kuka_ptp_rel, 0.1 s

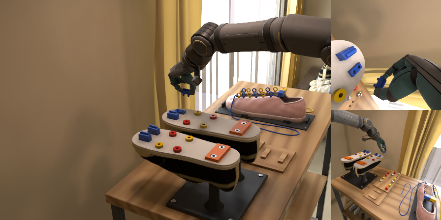R joints -44 47 -60 76 20 36 -10, 640 -7 211, 1 -45 -90, 100 -2 2, 14, tips 13 21 104, 12 58 105, 6 38 53. Torso joints 583. Base. Camera 142 851 612, 50 -76 -42, -85 -53 -6

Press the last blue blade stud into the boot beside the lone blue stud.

PTP_REL {A1 -1.88, A2 2.80, A3 -1.86, A4 -0.91, A5 -2.07, A6 0.84, A7 1.70}
GRIP(0.0)
